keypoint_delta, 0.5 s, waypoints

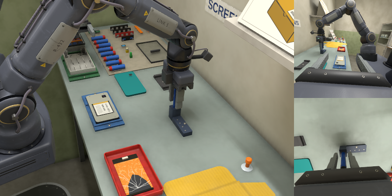R 94 576 803, 0 100 0, 36 0 -93, 33. L -236 477 1053, 37 0 -93, -93 0 -37, 94. Base. Camera 640, 1 58 82, 100 -1 0

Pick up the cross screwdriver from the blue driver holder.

R500503499512500472488500533 L500500500 B500500500
